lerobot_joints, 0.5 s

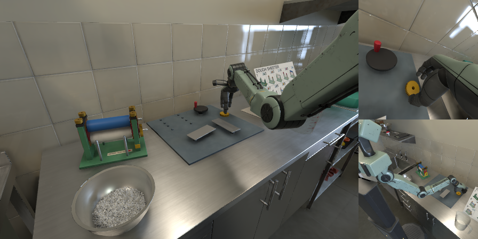R joints 46 32 73 -8 -69 14, 572 -516 56, 0 0 -100, 52 -86 0, 63, tips 19 15 149, 27 97 150, 5 97 150, -16 98 146. Torso joints 750. Base. Camera 209 378 448, 55 -71 -45, -79 -61 -2
{"j1.pos": 45.6, "j2.pos": 32.4, "j3.pos": 72.9, "j4.pos": -8.4, "j5.pos": -69.5, "j6.pos": 13.7, "grip.pos": 55, "thumb_x.pos": 19.0, "thumb_y.pos": 15.1, "thumb_z.pos": 149.1, "index_x.pos": 27.1, "index_y.pos": 96.8, "index_z.pos": 150.0, "middle_x.pos": 5.2, "middle_y.pos": 97.2, "middle_z.pos": 150.0, "ring_x.pos": -15.9, "ring_y.pos": 97.9, "ring_z.pos": 145.7, "t1.pos": 750.3, "forward.pos": 0.0, "left.pos": 0.0, "turn_left.pos": 0.0}

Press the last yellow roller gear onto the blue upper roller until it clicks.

{"j1.pos": 45.6, "j2.pos": 31.6, "j3.pos": 69.6, "j4.pos": -8.6, "j5.pos": -65.5, "j6.pos": 14.4, "grip.pos": 55, "thumb_x.pos": 19.1, "thumb_y.pos": 14.8, "thumb_z.pos": 149.1, "index_x.pos": 27.1, "index_y.pos": 97.0, "index_z.pos": 150.0, "middle_x.pos": 5.2, "middle_y.pos": 97.7, "middle_z.pos": 150.0, "ring_x.pos": -15.9, "ring_y.pos": 98.0, "ring_z.pos": 145.7, "t1.pos": 750.3, "forward.pos": 0.0, "left.pos": 0.0, "turn_left.pos": 0.0}
